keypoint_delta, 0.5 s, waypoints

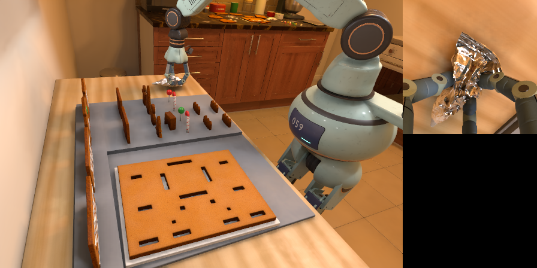R -72 412 1018, 0 100 1, 40 1 -92, 28, tips 0 -28 145, 17 9 145, -15 8 145. Base. Camera 447, 5 55 83, 100 -10 0

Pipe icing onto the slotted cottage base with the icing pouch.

R505436413531499493515499528t500504499i495498498m504499498 B499500500
